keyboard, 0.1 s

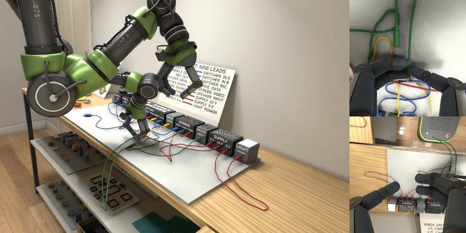R 17 171 657, -1 100 0, -82 -1 58, 25, tips 0 -22 130, 12 20 131, -12 21 131. L -125 420 920, 4 100 0, -82 4 57, 1, tips 0 10 126, 12 -8 130, -12 -8 130. Base. Camera 447, 2 33 95, 100 -7 0

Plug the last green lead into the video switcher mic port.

R> x1 L> r6 l1 x1 thumb 0 1 1 index 0 -2 2 middle 0 -1 1
